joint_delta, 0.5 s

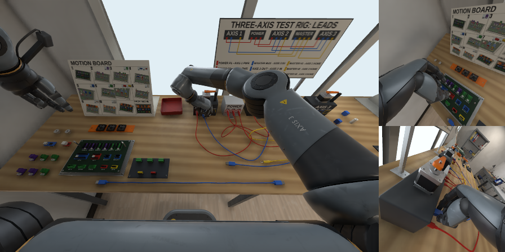R joints 92 16 -103 43 -95 99 -43, 618 -73 52, 3 -5 -100, -7 -100 5, 8, tips 14 34 123, 25 59 125, 6 59 126, -14 43 56. L joints 117 121 -102 117 -95 93 -97, 421 401 284, -1 -25 -97, -41 -88 23, 20, tips 16 -28 124, 25 -65 124, 6 -65 124, -13 -41 66. Torso joints 650. Base. Camera 124 1 558, 62 0 -78, 1 -100 0

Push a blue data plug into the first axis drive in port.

R493477498452495495476492t506529488i499484494m500483492r500500500 L498496499495500498498500t500500500i500499500m500499500r500500500 B500500499
